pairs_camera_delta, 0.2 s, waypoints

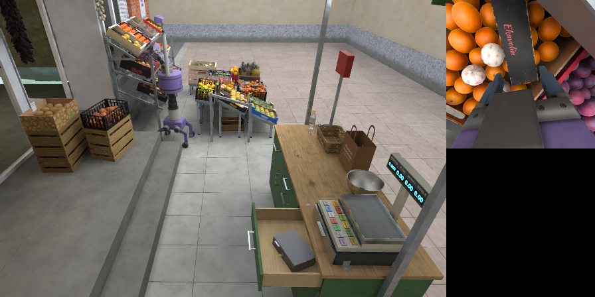R -1259 -1432 4447, -67 70 24, -61 -70 36, 78. Base. Camera 1589, 0 -85 -53

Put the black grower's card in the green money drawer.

position x=-16 y=+16 z=+9 rotation rx=+0.5 ry=-0.1 rz=-0.2 | base forward=+0 left=+0 turn_left=+0.0
